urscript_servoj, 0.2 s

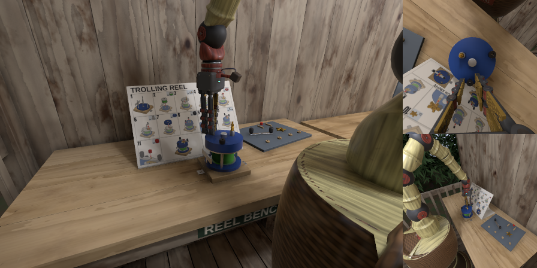R joints -6 3 36 107 1 34 -19, 483 47 143, 0 1 -100, -41 91 1, 27. Torso joints 280. Camera 9 408 361, 77 -52 -38, -56 -83 -1
servoj([-0.0968, 0.0570, 0.6253, 1.8657, 0.0119, 0.5911, -0.3400])
rq_move(202)
set_torso([0.280])

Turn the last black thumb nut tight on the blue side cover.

servoj([-0.0982, 0.0511, 0.6281, 1.8689, 0.0082, 0.5857, -0.8155])
